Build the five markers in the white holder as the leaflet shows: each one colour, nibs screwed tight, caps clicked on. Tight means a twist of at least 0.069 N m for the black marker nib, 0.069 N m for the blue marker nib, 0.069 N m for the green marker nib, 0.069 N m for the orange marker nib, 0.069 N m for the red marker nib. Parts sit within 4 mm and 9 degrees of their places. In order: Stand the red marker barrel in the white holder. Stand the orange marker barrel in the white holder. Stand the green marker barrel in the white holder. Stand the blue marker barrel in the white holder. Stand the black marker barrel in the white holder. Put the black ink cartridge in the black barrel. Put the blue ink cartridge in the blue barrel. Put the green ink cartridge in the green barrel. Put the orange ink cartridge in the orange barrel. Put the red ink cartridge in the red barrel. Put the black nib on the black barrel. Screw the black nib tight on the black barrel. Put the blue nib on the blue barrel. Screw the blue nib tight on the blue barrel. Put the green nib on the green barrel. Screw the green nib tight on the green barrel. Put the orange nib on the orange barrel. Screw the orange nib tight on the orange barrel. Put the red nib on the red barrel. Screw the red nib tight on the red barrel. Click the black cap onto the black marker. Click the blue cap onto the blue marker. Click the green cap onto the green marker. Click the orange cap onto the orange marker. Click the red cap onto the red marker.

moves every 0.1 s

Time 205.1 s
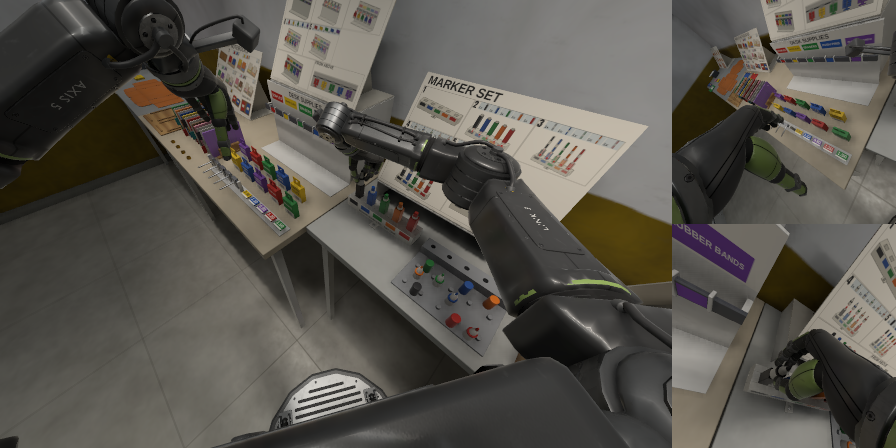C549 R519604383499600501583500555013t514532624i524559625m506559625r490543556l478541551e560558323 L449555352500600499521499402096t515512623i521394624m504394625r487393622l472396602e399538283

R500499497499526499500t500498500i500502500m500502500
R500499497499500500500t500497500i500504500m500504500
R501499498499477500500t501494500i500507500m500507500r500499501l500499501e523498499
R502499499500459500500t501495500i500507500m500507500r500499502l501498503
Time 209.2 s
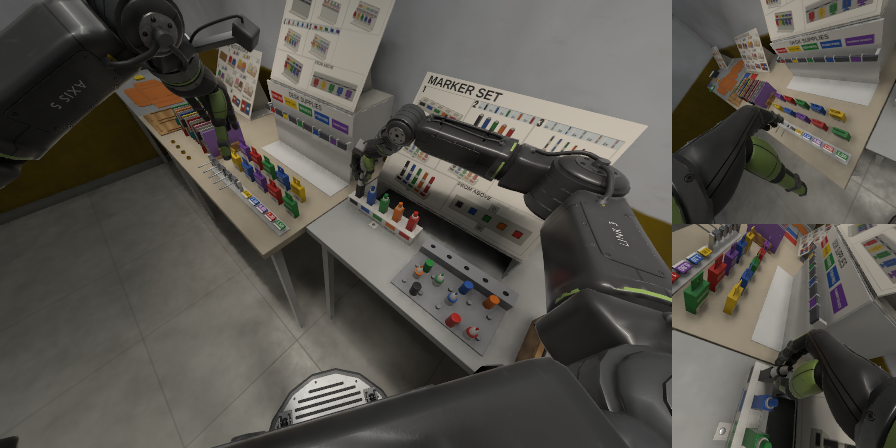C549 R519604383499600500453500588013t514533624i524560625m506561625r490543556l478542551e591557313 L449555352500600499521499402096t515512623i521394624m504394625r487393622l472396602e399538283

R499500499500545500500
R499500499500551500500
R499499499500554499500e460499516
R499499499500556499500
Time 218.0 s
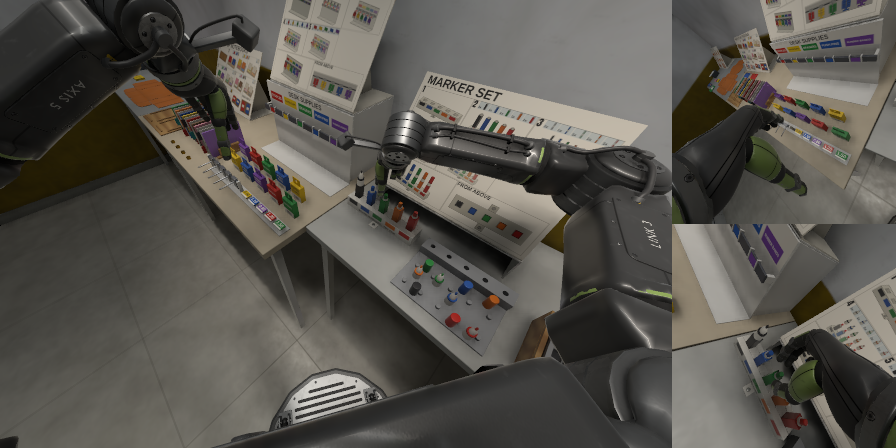C549 R531597362500600500511500599029t515525624i524569625m506569625r490540566l479540559e597552310 L449555352500600499521499402096t515512623i521394624m504394625r487393622l472396602e399537283

R523507456499467500500l500499501e552503457
R524507455499466500500
R524507455499466501500
R524508455499467501500
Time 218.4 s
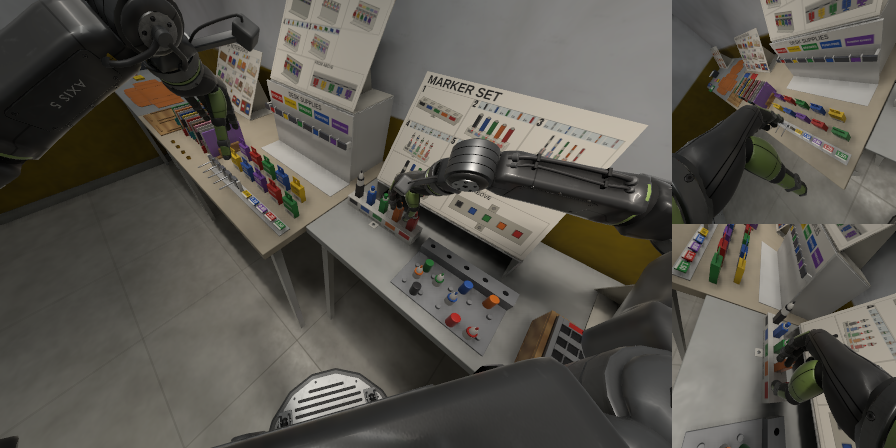C549 R542601342500600500462500592029t515525624i524569625m506569625r490540566l479539560e619553289 L448555352500600499521499402096t515512623i521394624m504394625r487393622l472396602e399538283

R525508455499467500500
R524507455499466500500
R524506455499466500500
R524507456500467501500
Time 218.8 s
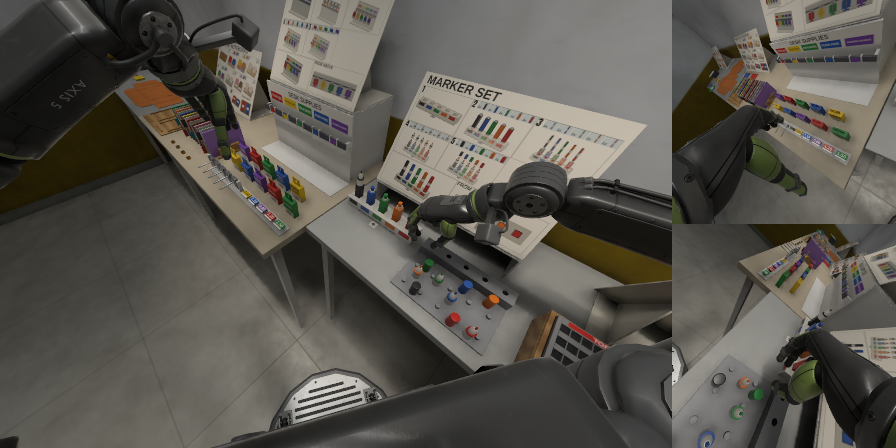C549 R553604323500600500422500562029t515525624i524569625m506569625r490540566l479539560e630552264 L448555352500600499521499402096t515512623i521394624m504394625r487393622l472396602e399538283

R524507456500467501500
R524508456499467500500
R522509460499469500500e503500469
R518509466499474501500
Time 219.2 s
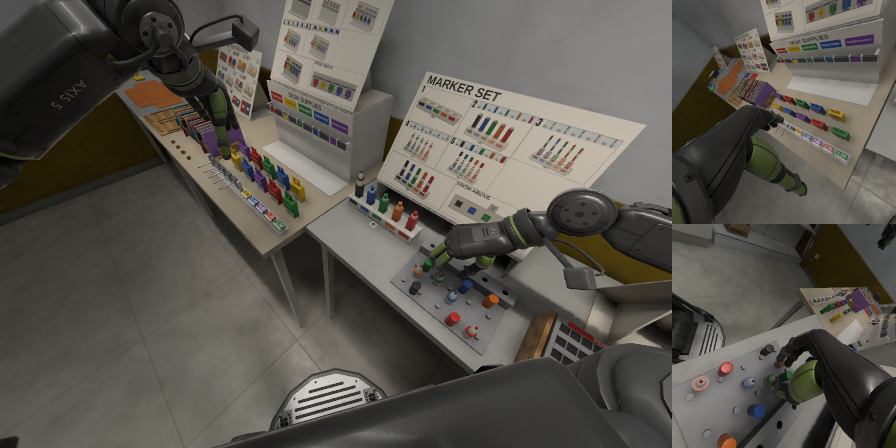C549 R563608305500600500402500520029t515525624i524569625m506569625r490540566l479539560e632550246 L448555352500600499521499402096t515512623i521394624m504394625r487393622l472396602e399538283

R513508475499481501500
R508508484499489500500
R504505492500495500500
R501502497500498500500
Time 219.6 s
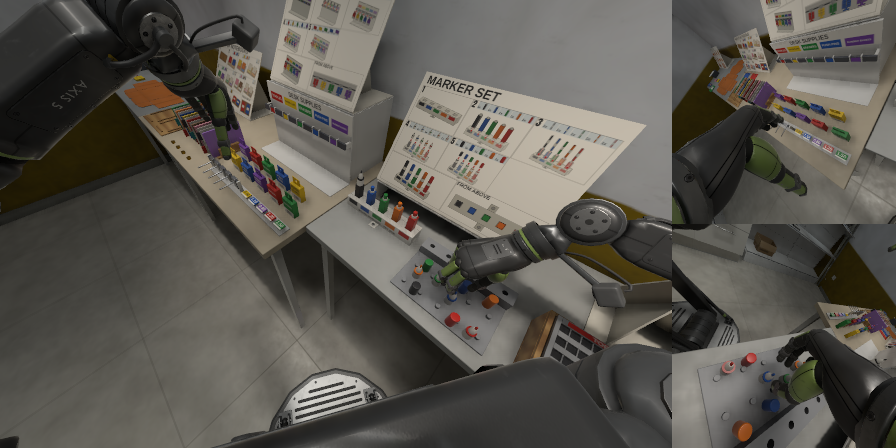C549 R566611300499600500400499506029t515525624i524569625m506569625r490540566l479539560e632550241 L448555352500600499521499402096t515512623i521394624m504394625r487393622l472396602e399538283

hold
hold
hold
hold
R499512499500500499500
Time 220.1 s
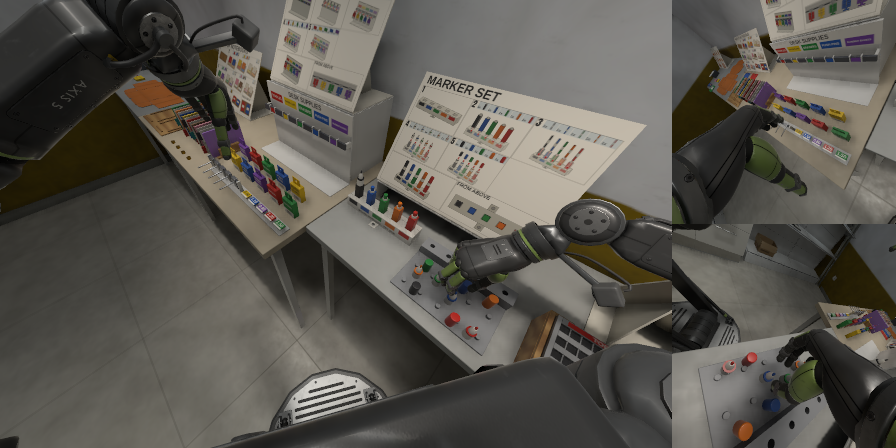C549 R566611300499600500400499505029t515525624i524569625m506569625r490540566l479539560e632550241 L448555352500600499521499402096t515512623i521394624m504394625r487393622l472396602e399538283

R499524500
R500525500
R500520499t500504500i500496500m501496500
R499512499
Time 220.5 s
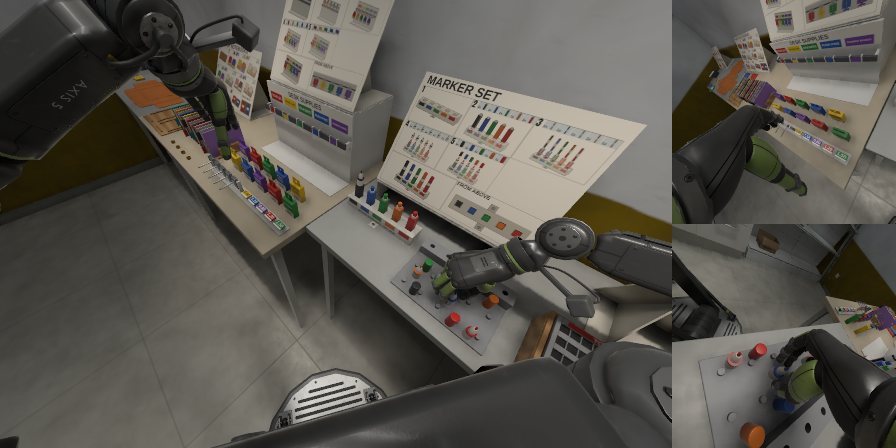C549 R566622300500600499400500505025t515527624i524567625m506567625r490540566l479539560e632550244 L448555352500600499521499402096t515512623i521394624m504394625r487393622l472396602e399538283

R499505499500500500500t500504500i500496500
Rt500504500i500496500m500496500
Ri500496500m500496500
Rt500503500i500495500m500496500
